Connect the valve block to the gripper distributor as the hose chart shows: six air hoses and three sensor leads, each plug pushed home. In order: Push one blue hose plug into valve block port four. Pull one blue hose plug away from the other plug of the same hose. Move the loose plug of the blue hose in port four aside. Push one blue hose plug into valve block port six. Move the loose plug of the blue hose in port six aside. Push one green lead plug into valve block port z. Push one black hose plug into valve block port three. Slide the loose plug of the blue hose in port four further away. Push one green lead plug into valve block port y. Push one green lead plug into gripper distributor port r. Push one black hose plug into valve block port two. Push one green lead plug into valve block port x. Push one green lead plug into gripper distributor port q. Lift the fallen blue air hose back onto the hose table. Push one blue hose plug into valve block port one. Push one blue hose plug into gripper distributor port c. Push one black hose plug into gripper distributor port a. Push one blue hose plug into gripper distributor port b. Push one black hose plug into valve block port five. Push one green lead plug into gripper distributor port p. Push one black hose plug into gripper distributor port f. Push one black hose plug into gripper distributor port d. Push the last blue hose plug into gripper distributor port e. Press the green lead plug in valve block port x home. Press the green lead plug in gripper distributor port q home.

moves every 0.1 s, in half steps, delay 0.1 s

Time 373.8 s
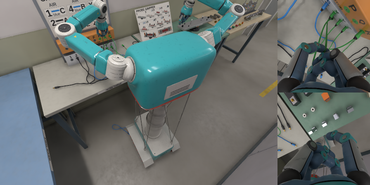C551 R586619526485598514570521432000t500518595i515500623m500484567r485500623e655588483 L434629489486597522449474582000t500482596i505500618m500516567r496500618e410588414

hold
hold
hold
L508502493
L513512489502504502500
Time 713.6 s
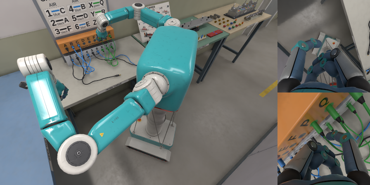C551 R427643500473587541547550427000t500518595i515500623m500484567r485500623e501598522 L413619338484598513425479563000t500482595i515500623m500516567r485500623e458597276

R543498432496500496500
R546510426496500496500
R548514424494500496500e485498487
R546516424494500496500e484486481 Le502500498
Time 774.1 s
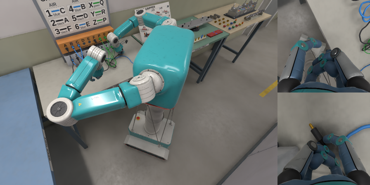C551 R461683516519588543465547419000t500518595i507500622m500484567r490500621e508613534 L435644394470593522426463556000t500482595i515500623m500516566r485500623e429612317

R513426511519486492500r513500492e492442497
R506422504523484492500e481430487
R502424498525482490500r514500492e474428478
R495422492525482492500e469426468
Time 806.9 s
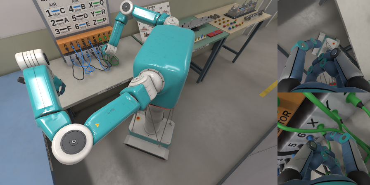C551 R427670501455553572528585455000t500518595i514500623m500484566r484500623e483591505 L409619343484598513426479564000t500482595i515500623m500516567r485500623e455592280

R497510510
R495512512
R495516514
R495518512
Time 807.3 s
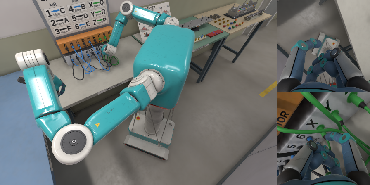C551 R426671502455553572528585455000t500518595i514500623m500484567r484500623e483593506 L409619343484598514426479564000t500482595i515500623m500516567r485500623e455592280

R497514508500498500500
R498510506
hold
hold
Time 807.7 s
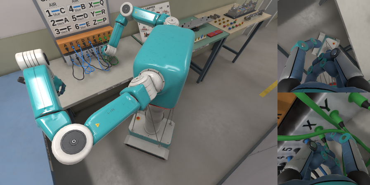C551 R425674504454553572528585456000t500518595i514500622m500484567r484500623e483594506 L409619343484598513426479564000t500482595i515500623m500516567r485500623e455592280

hold
R500502500
hold
hold
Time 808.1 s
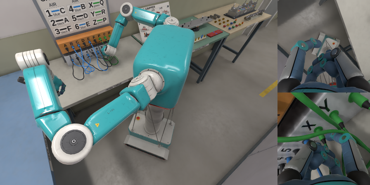C551 R425674504454553572529585456000t500518595i514500622m500484567r484500623e483594506 L409619343484598513426479564000t500482595i515500623m500516566r485500623e455592280

Ri499500501r502500501
Ri489500496r511500497
Ri488500495r512500496
Ri488500494r512500494
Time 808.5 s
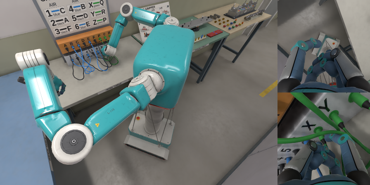C551 R425674505455553572529585456000t500518595i507500620m500484567r491500622e483594506 L409619343484598513426479564000t500482595i515500623m500516567r485500623e455592280

Ri488500494r513500493
Rr514500492
Ri490500494
hold
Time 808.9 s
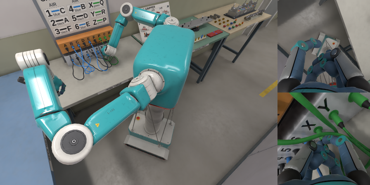C551 R425674504454553572529585456000t500518595i505500620m500484567r493500621e483594506 L409619343484598513426479564000t500482595i515500623m500516567r485500623e455592280

Rr511500494
hold
hold
Ri488500491r514500491
Ri487500491
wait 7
R498500504
R495500508
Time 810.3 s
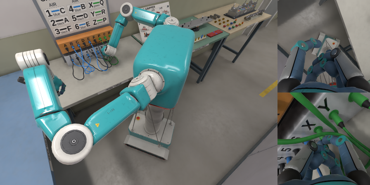C551 R425674504454553572529585456000t500518595i505500620m500484567r493500621e483594506 L409619343484598513426479564000t500482595i515500623m500516567r485500623e455592280

R493500511
R491500515
R491500517
R491500519
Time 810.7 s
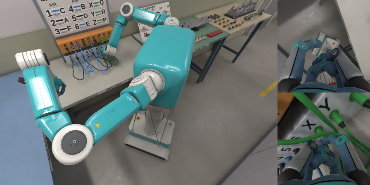C551 R425674504454553571529585455000t500518595i505500620m500484567r493500621e483594506 L409619343484598514426479564000t500482595i515500623m500516567r485500623e455592280

hold
hold
R495500512
R498500506
R502500502
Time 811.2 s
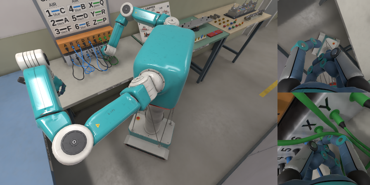C551 R425674504454553571529585455000t500518595i506500620m500484567r493500621e483594507 L409619343484598514426479564000t500482595i515500623m500516567r485500623e455592280

R504500498
hold
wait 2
R504500496i488500492
hold
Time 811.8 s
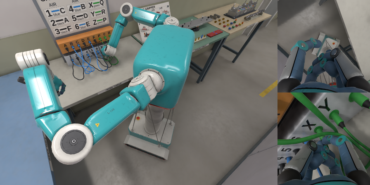C551 R425674504454553572528585456000t500518595i505500620m500484567r493500621e483594506 L409619343484598513426479564000t500482595i515500623m500516567r485500623e455592280

R504502496
R504502496
hold
hold
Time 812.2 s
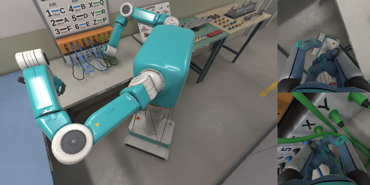C551 R425674504454553572528585456000t500518595i504500620m500484567r493500621e483594506 L409619343484598513426479564000t500482595i515500623m500516567r485500623e455592280

hold
Ri505500501r499500498
Ri507500500r493500500
Ri507500500r493500500
Ri510500502r491500501
Ri507500503r495500502
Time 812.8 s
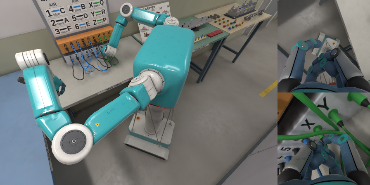C551 R425674504454553572529585456000t500518595i509500619m500484567r489500620e483595506 L409619343484598513426479564000t500482595i515500623m500516567r485500623e455592280

Ri505500503
Rr500500502
Ri501500502
hold
hold
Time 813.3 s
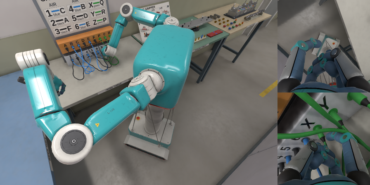C551 R425674504454553572529585456000t500518595i515500623m500484567r485500623e483595506 L409619343484598513426479564000t500482595i515500623m500516567r485500623e455592280

R500498502
R498500504
R496500504
R498502504500502502500
hold
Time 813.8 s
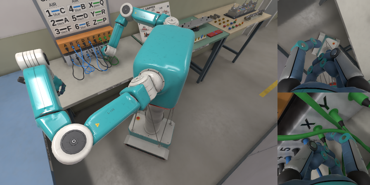C551 R425675504454553572529585456000t500518595i515500623m500484567r485500623e483595506 L409619343484598513426479564000t500482595i515500623m500516567r485500623e455592280

hold
R500498502
hold
Ri493500500r507500500
Ri488500495r511500496
Ri487500494r512500495
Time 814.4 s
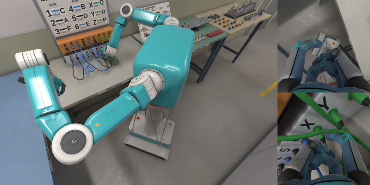C551 R425675504455553572528585455000t500518595i512500623m500484567r488500623e483595506 L409619343484598513426479564000t500482595i515500623m500516567r485500623e455592280

Ri488500493r513500493
Ri486500491r514500492
Rr514500491
hold
hold
hold
hold
Rr514500491
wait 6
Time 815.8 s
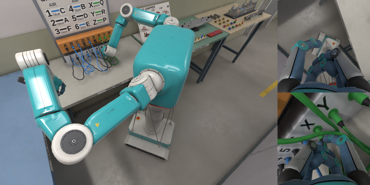C551 R425675504455553572528585455000t500518595i508500621m500484566r492500621e483595506 L409619343484598513426479564000t500482595i515500623m500516567r485500623e455592280

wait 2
R498498504
R497496508
R495496510e502494502
R493498515e500498500
R491498515e502500504
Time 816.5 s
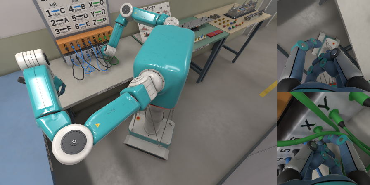C551 R424675505455553572528585455000t500518595i508500621m500484567r492500621e483595506 L409619343484598514426479564000t500482595i515500623m500516567r485500623e455592280

R491498517e502500504
hold
hold
hold
hold
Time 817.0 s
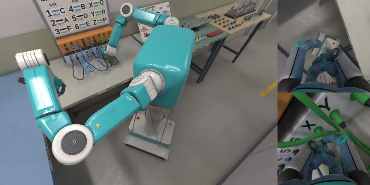C551 R424675505455553571528585455000t500518595i508500621m500484567r492500621e483595506 L409619343484598514426479564000t500482595i515500623m500516566r485500623e455592280

hold
R491498519
R490498521
hold
R491498519
R495498514
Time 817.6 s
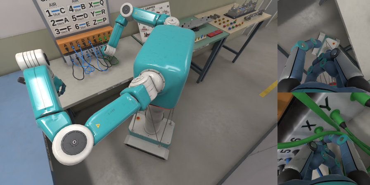C551 R424675505455553571529585455000t500518595i509500621m500484567r492500621e483595506 L409619343484598514426479564000t500482595i515500623m500516567r485500623e455591280

R499498508
R502498502
R506498496
R506500494500500500500
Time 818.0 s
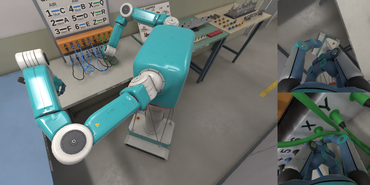C551 R424675505455553572528585455000t500518595i508500621m500484567r492500621e483595506 L408619343484598513426479564000t500482595i515500623m500516567r485500623e455591280

R506500494
hold
hold
hold
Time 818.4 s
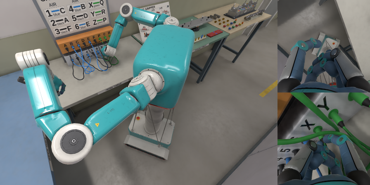C551 R425675504455553572528585455000t500518595i507500621m500484567r492500621e483595506 L408619343484598513426479564000t500482595i515500623m500516567r485500623e455591280

hold
Ri502500498r498500498
Ri507500500r493500500
Ri507500500r493500500
Ri507500499r493500499
Ri506500501r495500501
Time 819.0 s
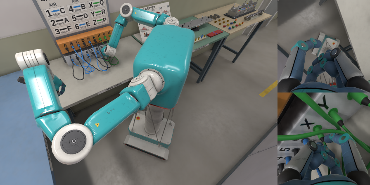C551 R425675504455553572528585455000t500518595i512500620m500484567r486500620e483595505 L409619343484598513426479564000t500482595i515500623m500516567r485500623e455592280

Ri503500502r498500502
Ri500500502r501500502
Ri500500503r502500502
hold
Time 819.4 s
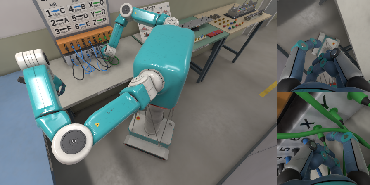C551 R425675504455553572528585455000t500518595i515500621m500484566r483500622e483595505 L409619343484598513426479564000t500482595i515500623m500516567r485500623e455592280

hold
hold
hold
R502494498
R504490496
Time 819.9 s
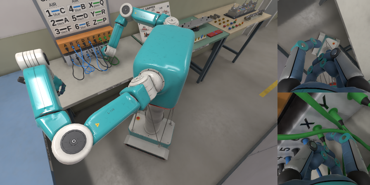C551 R425675504455553572528585455000t500518595i515500623m500484567r485500623e483595505 L409619343484598513426479564000t500482595i515500623m500516567r485500623e455592280

R506486494
R509482491
R509480487
R509478485500498500500
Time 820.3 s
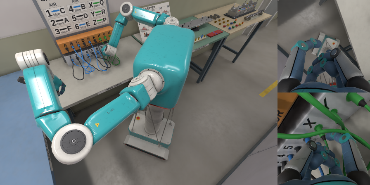C551 R426672502455553572528585455000t500518595i515500623m500484566r485500623e483593506 L408619343484598513426479564000t500482595i515500623m500516567r485500623e455592280

R507486489
hold
hold
hold
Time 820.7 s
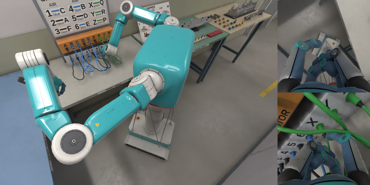C551 R427670500454553571529585455000t500518595i515500623m500484567r485500623e483591505 L409619343484598513426479564000t500482595i515500623m500516567r485500623e455591280

R505490490
R509482481
R510478475
R510480473
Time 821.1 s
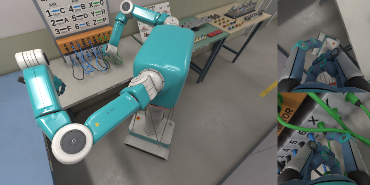C551 R429668497454553571529585455000t500518595i515500623m500484567r485500623e483589504 L408619343484598513426479564000t500482595i515500623m500516567r485500623e455592280

R510480473
R510480475
R508482473
R506484473
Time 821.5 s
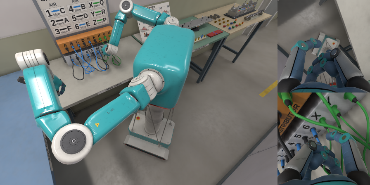C551 R431664492454553571528585455000t500518595i515500623m500484567r485500623e482587502 L409619343484598513426479564000t500482595i515500623m500516567r485500623e455592280

R504486480
R505490486
R503494492
hold
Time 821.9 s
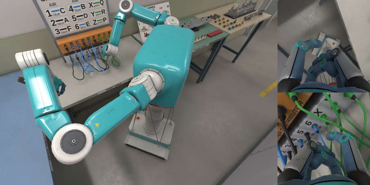C551 R431662488454553571529585455000t500518595i515500623m500484567r485500623e482587500 L409619343484598513426479564000t500482595i515500623m500516567r485500623e455592280

hold
R504492494
R509484485
R514474475498502498500
R516466471496502498500
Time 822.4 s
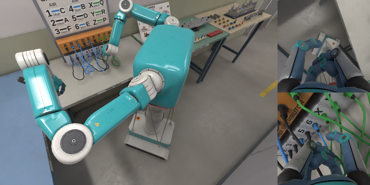C551 R432660486455553571529585455000t500518595i515500623m500484566r485500623e482585499 L408619343484598513426479564000t500482595i515500623m500516567r485500623e455592280

R518456471494500496500
R520448478489500493500
R520436494483500489500e530448530
R517430513477500488500e546444547
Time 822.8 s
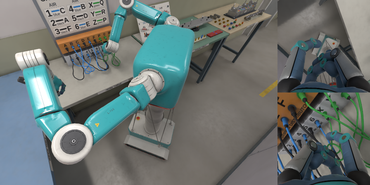C551 R436651481457560568532580449000t500518595i515500623m500484567r485500623e485576502 L408619343484598513426479564000t500482595i515500623m500516567r485500623e455591280

R509438535475500486500e557456566
R500450552473500484500e560472570
R491462563475500484500
R489474563479500488500
